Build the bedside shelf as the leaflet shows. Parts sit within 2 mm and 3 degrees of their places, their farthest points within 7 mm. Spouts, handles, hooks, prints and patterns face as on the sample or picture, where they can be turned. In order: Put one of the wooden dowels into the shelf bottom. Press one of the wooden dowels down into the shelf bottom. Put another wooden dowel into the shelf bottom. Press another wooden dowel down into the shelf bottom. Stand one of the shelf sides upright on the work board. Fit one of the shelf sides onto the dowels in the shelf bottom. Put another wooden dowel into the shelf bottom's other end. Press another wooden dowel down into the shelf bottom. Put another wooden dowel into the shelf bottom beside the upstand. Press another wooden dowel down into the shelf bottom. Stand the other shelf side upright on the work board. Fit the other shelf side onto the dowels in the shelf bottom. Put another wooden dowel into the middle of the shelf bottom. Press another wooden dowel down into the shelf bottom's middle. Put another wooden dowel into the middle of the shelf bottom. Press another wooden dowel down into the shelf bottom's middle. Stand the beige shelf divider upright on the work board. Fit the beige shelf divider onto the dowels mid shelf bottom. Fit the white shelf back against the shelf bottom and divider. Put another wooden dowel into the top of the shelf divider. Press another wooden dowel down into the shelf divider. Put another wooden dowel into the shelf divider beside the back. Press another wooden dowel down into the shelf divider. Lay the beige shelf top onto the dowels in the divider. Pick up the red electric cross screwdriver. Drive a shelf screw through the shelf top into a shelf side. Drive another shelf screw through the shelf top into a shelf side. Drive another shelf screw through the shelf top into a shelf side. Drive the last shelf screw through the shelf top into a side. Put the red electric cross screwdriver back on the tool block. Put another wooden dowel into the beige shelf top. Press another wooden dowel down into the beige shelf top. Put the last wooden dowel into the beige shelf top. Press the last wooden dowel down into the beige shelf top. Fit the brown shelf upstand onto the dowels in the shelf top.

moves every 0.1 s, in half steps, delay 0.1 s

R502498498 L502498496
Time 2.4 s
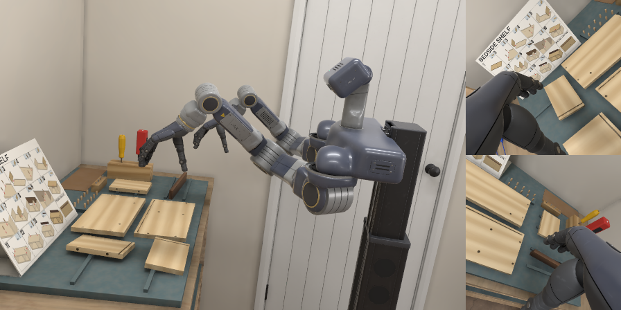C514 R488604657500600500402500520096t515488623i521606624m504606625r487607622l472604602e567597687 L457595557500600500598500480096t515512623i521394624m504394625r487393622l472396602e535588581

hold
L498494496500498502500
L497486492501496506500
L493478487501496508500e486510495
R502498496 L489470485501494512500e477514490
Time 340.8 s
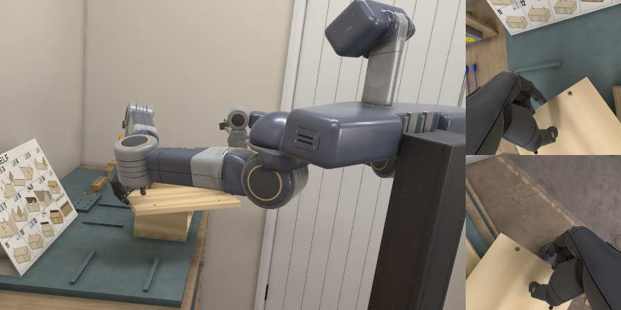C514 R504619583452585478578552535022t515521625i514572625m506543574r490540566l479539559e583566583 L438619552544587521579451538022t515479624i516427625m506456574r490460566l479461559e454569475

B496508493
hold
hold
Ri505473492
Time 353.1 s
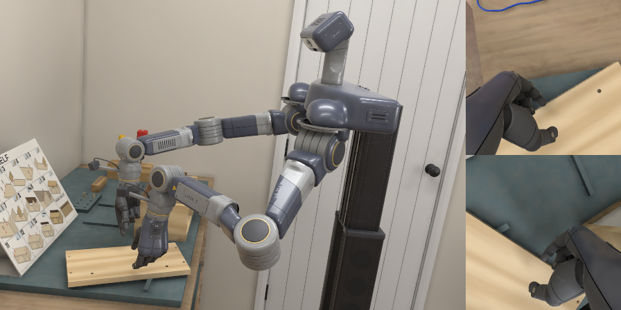C514 R431646555523576440473565571022t515521625i515572625m506544574r490540566l479539559e486580618 L447647516460575552478437575022t515479624i515427625m506456574r490460566l479461559e520604463

R502522502502498502500 L500522502
R504532500 L502534502
R504536500 L502538502
R504532500 L502532502
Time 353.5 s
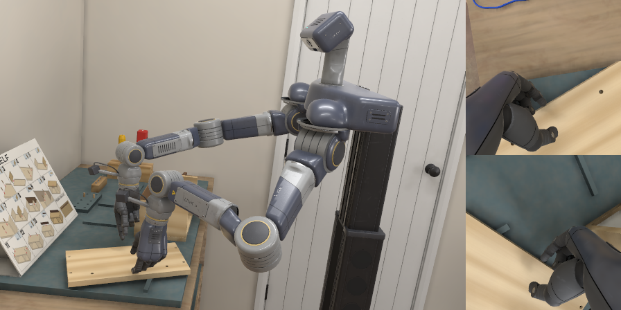C514 R431651555523577440472564572022t515521625i515572625m506544574r490540566l479539559e487582617 L447651516460576552478437575022t515479624i515427625m506456574r490460566l479461559e521606464

R504522500 L502522502e500504502
R506512497 L499512508
R507504489e499496486 L497502514
R508498485 L496498518
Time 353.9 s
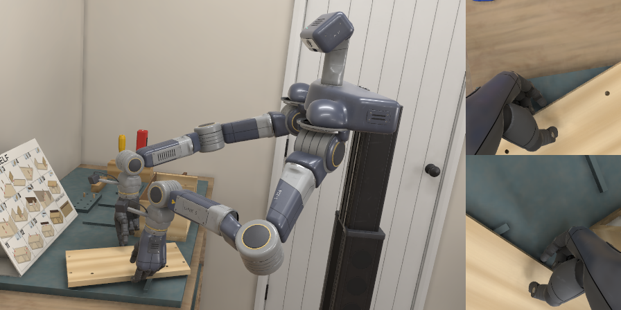C514 R432657554523577440472564572022t515521625i515572625m506544574r490540566l479539559e487584615 L446657517460575552478437575022t515479624i515427625m506456574r490460566l479461559e522607464

R510498485 L496498520i500501500
R510498485 L496498520
R510500485i501496500 L496500520i500505500
Ri501493500 L496502518i500508500
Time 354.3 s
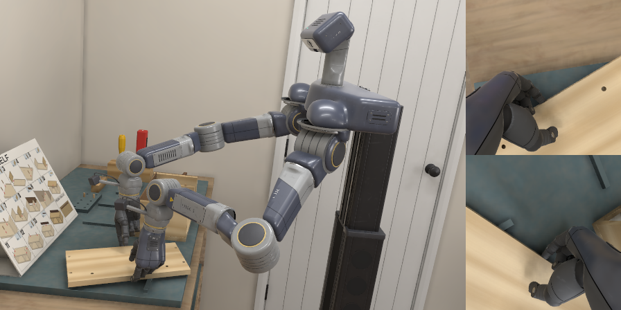C514 R432656551522578441472563572025t515521625i514577625m506544574r490540566l479539559e487583613 L445656519460576551478438575025t515479624i515422625m506456574r490460566l479461559e519607466

Ri501491500 Li501510500
Ri501490500 Li501512500
Ri502489500 Li502514499
Ri502488500 Li502515499
Ri502487499 Li502516498
R509500489i502486499 L498500516i502517498
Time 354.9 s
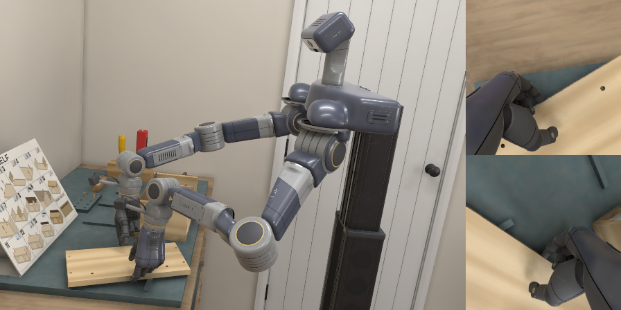C514 R432656551522578442472562573024t515521625i515577626m506544574r490540566l479539559e487583612 L445656519460577550477439576025t515479624i514421626m506456574r490460566l479461559e518607466

R509496487i502486498 L498494516i502519498
R509484487i502485498 L498484518i502519497
R509472489 L496472518504504502500i502521497
R509458491496504500500i502482497 L492458517504508502500i502522496e484480498
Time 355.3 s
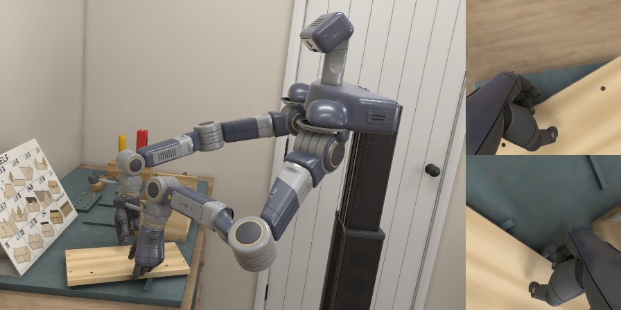C514 R432655551522578442472562573025t515521625i515578626m506544574r490540566l479539559e487583613 L445655519460577550477439576025t515479624i514421626m506456574r490460566l479461559e518607466

R509450495496510500500i502481497 L486450519504512502500i503523496e476472498
R504450498494516499500i502479496 L476452520504518502500i503524496e468470503
R502454500494520499500i502478496 L466456523504524502500i503524495e461468508
R498458502496524500500i502478495 L457458526502530502500i503524495
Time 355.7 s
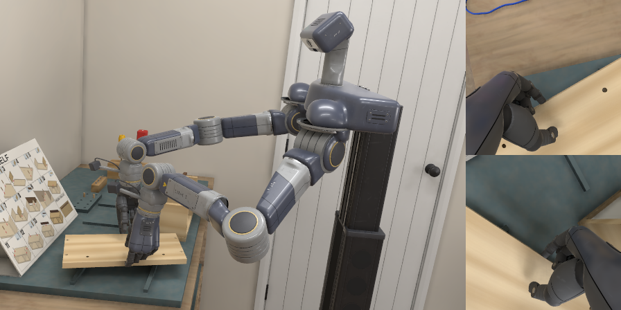C514 R431645554516578440480562575025t515521625i515578626m506544574r490540566l479539559e486579617 L441646520465577553484439578024t515479624i515424626m506456574r490460566l479461559e514602466

R498462502496526500500i502477495 L453460527502532502500
R498462500494528499500i502477495 L453462531500532500500i503524495
R498460500494528499500i502477495 L454462534500532500500i502524494
R498460498494528499500i503476495 L456462536502534502500
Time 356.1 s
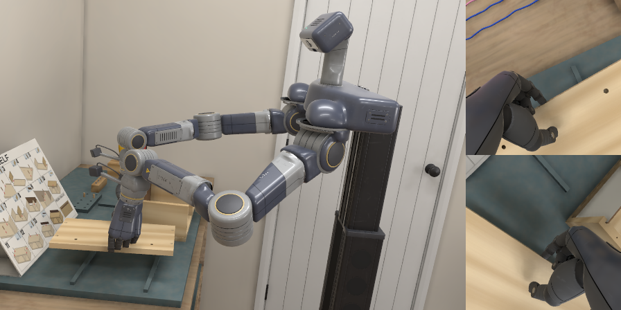C514 R428638557503578438496562578024t515521625i514576625m506544574r490540566l479539559e485576621 L430638522477579557500441581023t515479624i516426626m506456574r490460566l479461559e506594468

R496460498494528499500e498482500 L456462536502534502500
R494460495494528501500i504475495e496478498 L456462538500532502500
R495460493496528502500i504475494 L458462540500532502500i503523494
R495460493496528502500 L460462542502532502500
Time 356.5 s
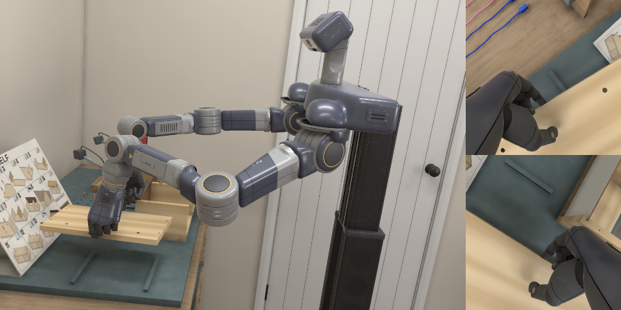C514 R425631560489578439513562577023t515521625i515575625m506543574r490540566l479539559e485572623 L420631525490580559518443580022t515479624i514427625m506456574r490460566l479461559e497586474

R493460491494528501500i503475494 L460462542502532502500i504524494
R491460489494528501500 L459462544500534504500
R493460489494528501500i503475494 L461464544502534502500
R491462489494524503500 L470468543502530502500
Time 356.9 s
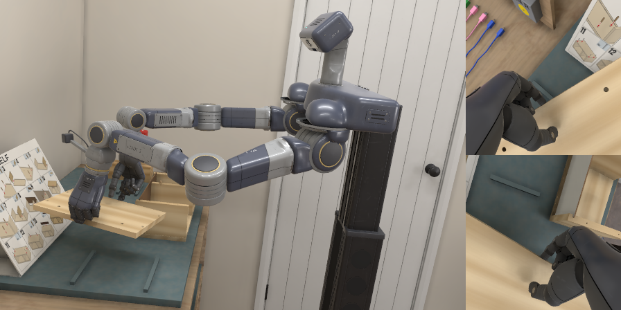C514 R422624563476579443530562573023t515521625i515574625m506543574r490540566l479539559e484569623 L410624529502582557536446576022t515479624i515427625m506456574r490460566l479461559e490578482

R491468487496520504500 L478472542502524502500
R495478485496514502500 L488478537502518502500
R498484484494508503500i502475494 L497484532502514502500
R498488484494502503500i502475493 L503492528
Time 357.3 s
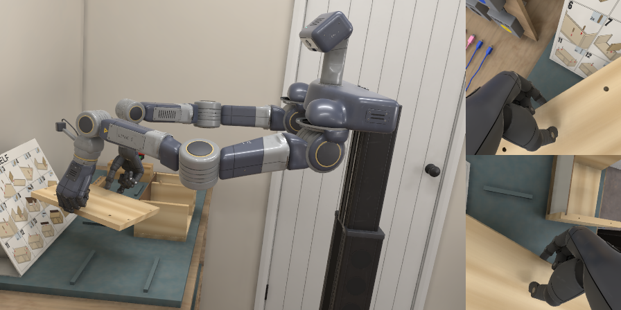C514 R420619564468579448540561568022t515521625i516573625m506543574r490540566l479539559e484566622 L404619532508583555547448571022t515479624i515427625m506456574r490460566l479461559e486573491

Li503525493
hold
hold
B500501498
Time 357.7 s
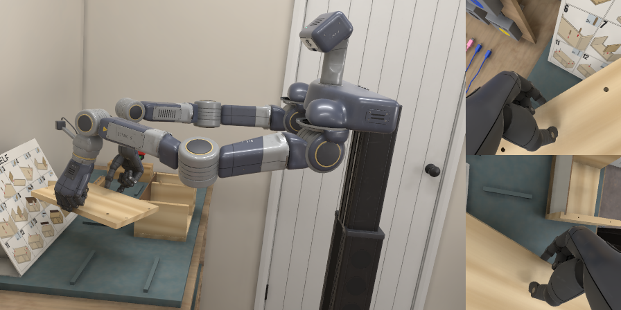C514 R420618564467579448541562567022t515521625i514572625m506543574r490540566l479539559e484566621 L403619532509583555549449571022t515479624i515427625m506456574r490460566l479461559e485572492

Li503526493 B499505492
B498510482
B497515472
B496519464
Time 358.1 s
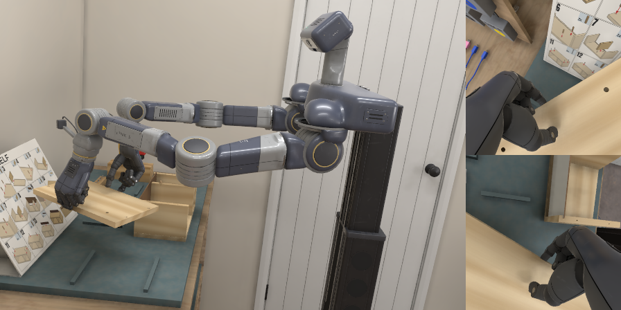C514 R421619567466579449543562566022t515521625i514572625m506543574r490540566l479539559e486566622 L402619536511583554551449569022t515479624i515427625m506456574r490460566l479461559e484572492

B495524456
Ri504475494 B494528448
B494532441
R498494482 B493535435
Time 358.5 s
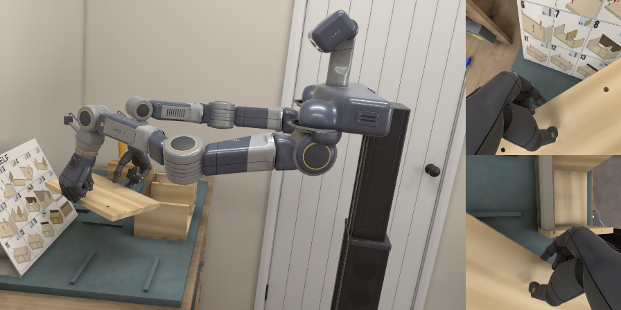C514 R424618578459579454552562559022t515521625i515572625m506543574r490540566l479539559e496566623 L402619550518583552560449561022t515479624i515427625m506456574r490460566l479461559e477572495

Li503527493 B493538430
Ri503475493 L518498520 B493540426
L520498520504504496500 B493542423
B493543420
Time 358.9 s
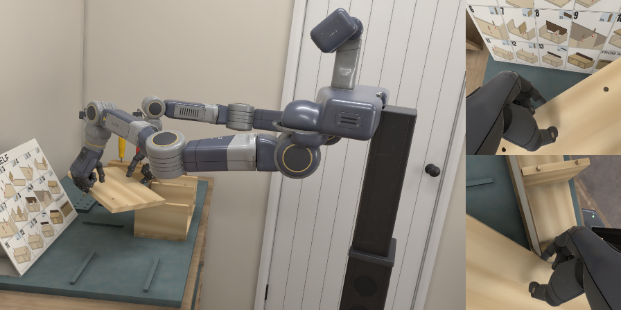C514 R433618594450579464564562546022t515521625i515573626m506543574r490540566l479539559e512566623 L405619571529583547572449546022t515479624i515427626m506456574r490460566l479461559e466572501

L520498518 B493544419
Li504527492 B493544419
B493543421
Li504528492 B493542423
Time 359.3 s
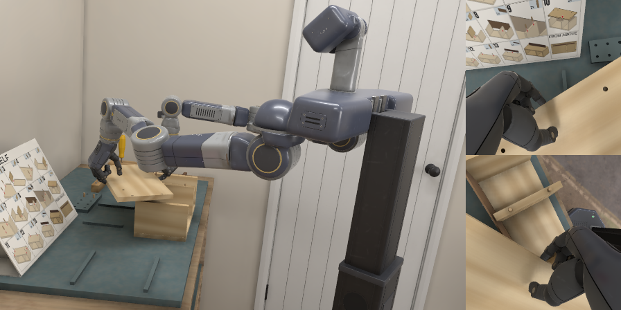C514 R446618609442579478573562529022t515521625i515572626m506543574r490540566l479539559e529566618 L413619594540583538581448527022t515479624i515427626m506456574r490460566l479461559e456572512

B493540426
B493537430
B494534436
B494531442
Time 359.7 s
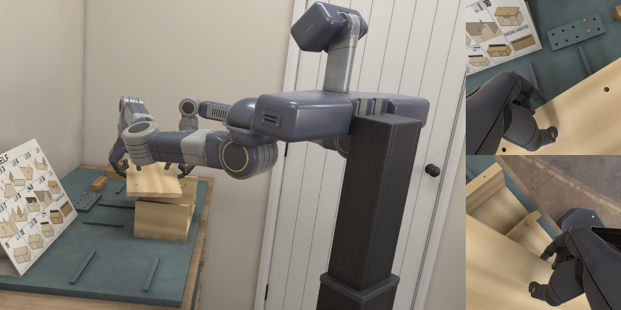C514 R460618620439579491578562512022t515521625i515572625m506543574r490540566l479539559e544566610 L425619612547583529585448509022t515479624i515427625m506456574r490460566l479461559e449572523

B494528449
B495524457
B496519465
B497514474
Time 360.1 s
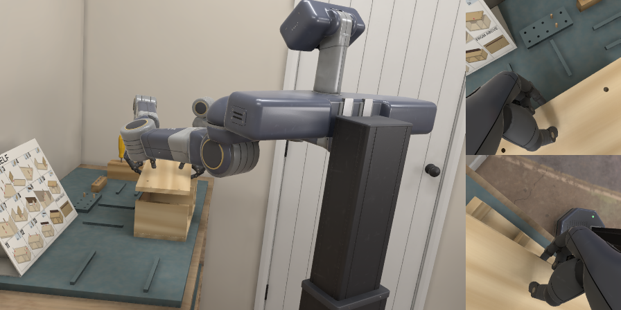C514 R471618625438579500579562501022t515521625i515572625m506543574r490540566l479539559e554566602 L435619622551583521586448496022t515479624i515427625m506456574r490460566l479461559e445572531

B498509483
B499504492
hold
Ri503475492
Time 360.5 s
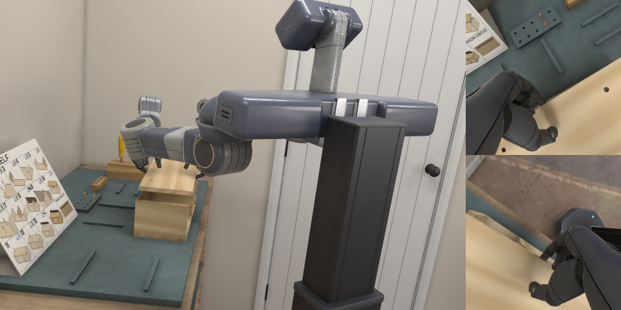C514 R475618626438579503579562497022t515521625i515572625m506543574r490540566l479539559e557566599 L439619625552583519585448492022t515479624i515427625m506456574r490460566l479461559e444572535

hold
hold
hold
R481496490 L528500499
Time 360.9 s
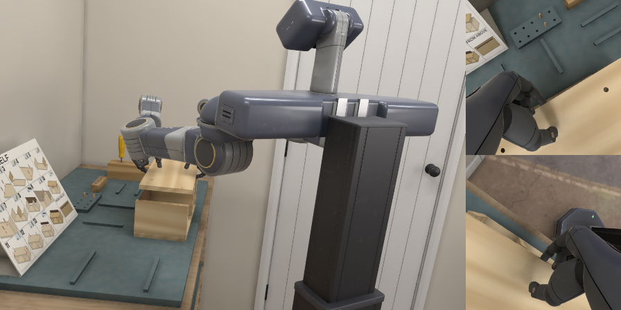C514 R475618626438579503579562497021t515521625i515571625m506543574r490540566l479539559e557566599 L439619625552583519585449492022t515479624i515427625m506456574r490460566l479461559e444572534

R481500490i504477494 L528504499
R479502490 L526506499
R479504490 L524506498
R479504490 L524506498i503528491
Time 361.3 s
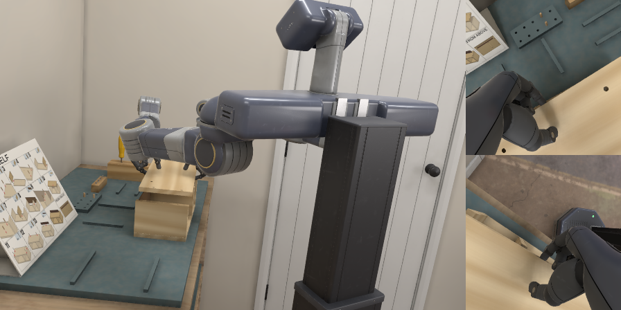C514 R474620626439579503579562497022t515521625i516572625m506543574r490540566l479539559e556566598 L438620625552583519585449493022t515479624i515427625m506456574r490460566l479461559e444572534

R479502488 L524506498502502496500
Ri502476494
L528500501501504494500
L530498503i504527492
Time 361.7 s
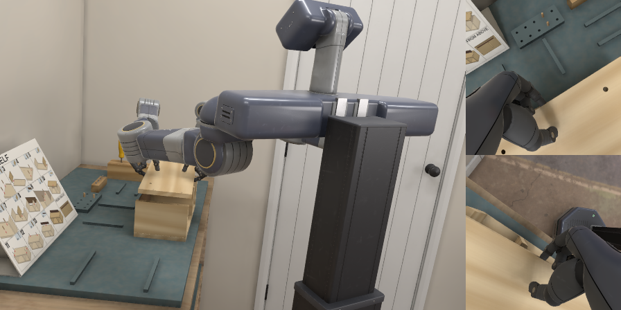C514 R473621625439579503579562497022t515521625i516573625m506544574r490540566l479539559e555567598 L437621624551583520586449493021t515479624i514428625m506456574r490460566l479461559e443574533

hold
Ri502475493
hold
R483498490 L530502503i504526493
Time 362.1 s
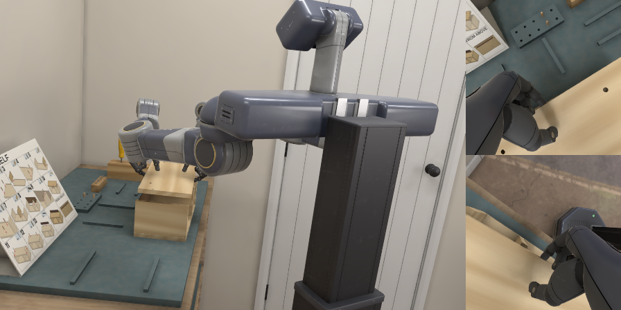C514 R473621625439579503579562497022t515521625i514573625m506543574r490540566l479539559e555567598 L437621624552583520585449493021t515479624i514429625m506456574r490460566l479461559e443573533

R483502490501500506500i504474493 L530506503503506494500
R483506488502502504500 L528512503503508494500
R483510488502502504500 L528516505501510492500
R483512488502502504500 L528518505501510492500
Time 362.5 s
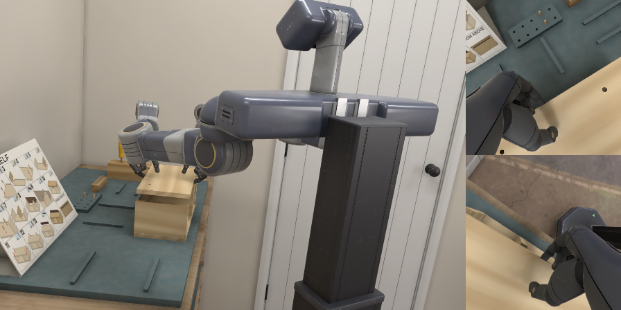C514 R473623625439579504579561496022t515521625i514573625m506543574r490540566l479539559e555568598 L437624624553583519585448491022t515479624i514428625m506456574r490460566l479461559e443574533

R483510488502504504500 L530516505
R485506490 L530512503503506494500
R485504490 L530508501
L530504501501504494500i505528492
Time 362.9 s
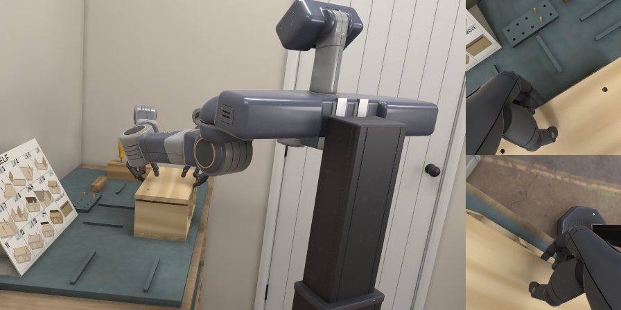C514 R473626624440580506580560494022t515521625i514573625m506543574r490540566l479539559e554569597 L437627625554582518584447488022t515479624i514427625m506456574r490460566l479461559e444576533

R487498493 L532502501
R487498493 L534502501
R487498493 L534504503
R485498492i505474493 Li503527492
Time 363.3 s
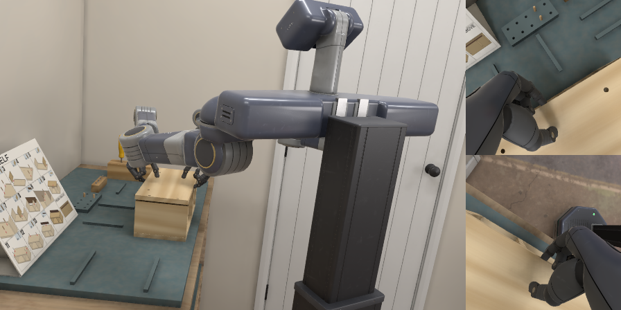C514 R473627624441580506580560494022t515521625i514573625m506543574r490540566l479539559e554570597 L437628625554582518584447488022t515479624i516428625m506456574r490460566l479461559e444577533

L530502503
R483502492i504474493 L530506503
R482504494 L530508503
R482504494 L530508503
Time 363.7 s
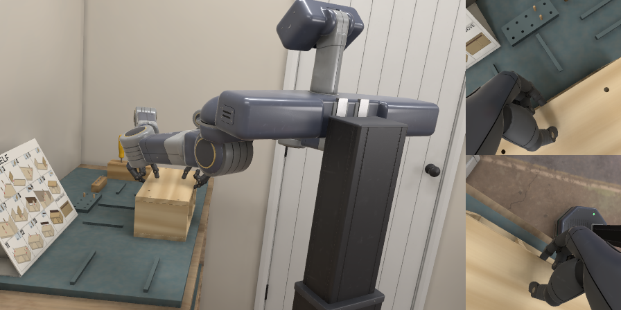C514 R474627624441580506580560494022t515521625i516572625m506543574r490540566l479539559e554570597 L437628625554582518584447488021t515479624i516429625m506456574r490460566l479461559e445577533

R482504494 L530508503i503525493
hold
L532506503
Li503523494
Ri502477494
Ri502478494 Li503522494
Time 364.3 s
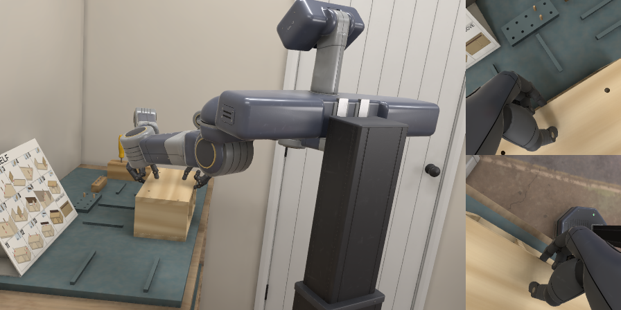C514 R474628624441580506580560494021t515521625i516570625m506543574r490540566l479539559e554571597 L437629625554582518584447488020t515479624i516430625m506456574r490460566l479461559e445577533

R482500494 L530506505
R485500492i503479495 L528504505i502521495
R489500491 L522504504
R495500491 L518504504i502519495
R499498492i503482496 L514504503
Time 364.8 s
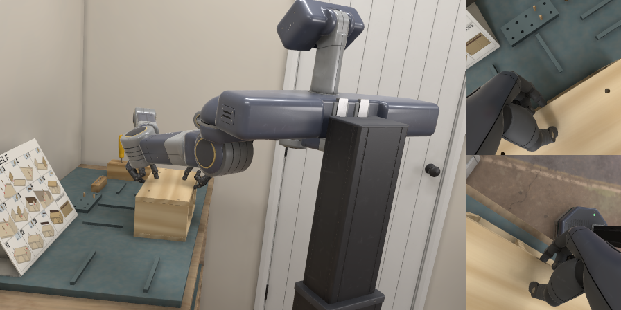C514 R474628624440580507580560495020t515521625i515569625m506543574r490540566l479539559e555571597 L437629625554582518584447488019t515479624i515432625m506456574r490460566l479461559e445577534

R501496492i502484496 L512502503i502515496
R505496492i502487497 L508498503i502512497
R509492493i501489497 L504494502i502508498
R509482495i501493498 L504484502i501505499
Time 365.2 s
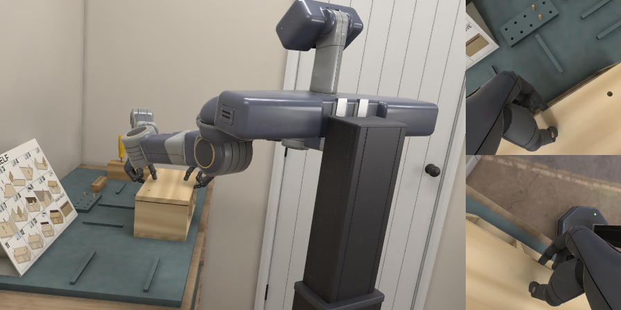C514 R476629624439579506579561495017t515521625i516563624m506543574r490540566l479539559e558572599 L435630625556581517583446488016t515479624i516439624m506456574r490460566l479461559e446577535

R510470497i500497499 L504474500i500502500
R521458496i499502500e517478510 L510468501502504504500i500499500
R535450495i498512502e531472515 L518470502501508510500i500496501
R559442494i498514502 L528480505498514518500i499490502
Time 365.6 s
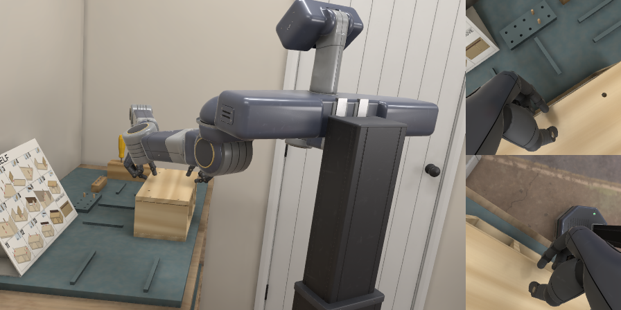C514 R478623623438578506578562495014t515521625i517557623m506544574r490540566l479539559e562569601 L435626626556581517583446486015t515479624i516441623m506456574r490460566l479461559e446575535

R575440493 L539488512497518526500i499489502
R569450493i500506501 L543492514499522530500
R551466495 L543494512499522530500i499495500e515488516
R526482497i500501500 L541496512499520530500
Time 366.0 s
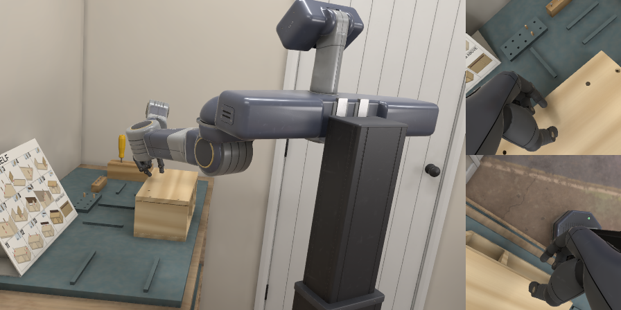C514 R491611622438578506578562495021t515521625i515571625m506544574r490540566l479539559e575565605 L442623629542590509589461475021t515479624i516430626m506456574r490460566l479461559e448573537

L539498512499520528500
L539498512499522528500
L539500510499522530500
L541506510499520528500
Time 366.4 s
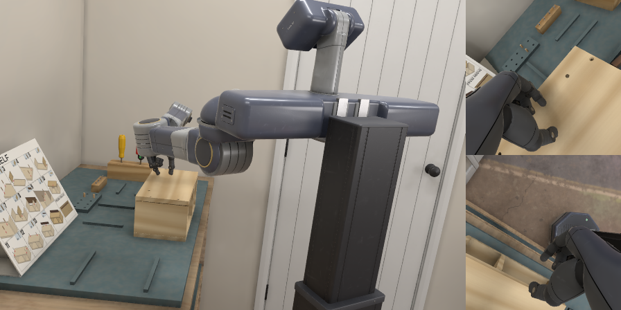C514 R494609622438578506578562495022t515521625i515572625m506544574r490540566l479539559e578565606 L450623632522597503590481461022t515479624i515427625m506456574r490460566l479461559e451571540

L539514510499518526500
L531514507500516520500
L520512502501510514500
L508508499499504508500
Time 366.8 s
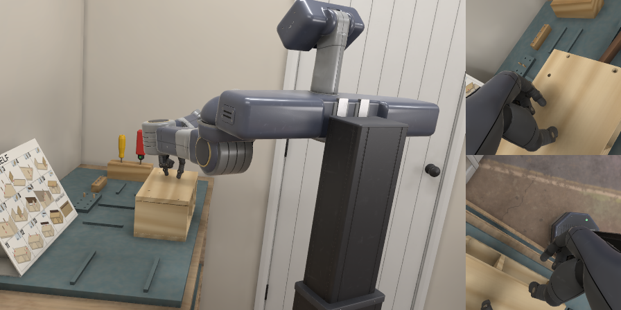C514 R495609622438578506578562495022t515521625i515572625m506544574r490540566l479539559e578565606 L457626634503600501586497449022t515479624i515427625m506456574r490460566l479461559e455572544

L502502498500502502500
hold
hold
hold
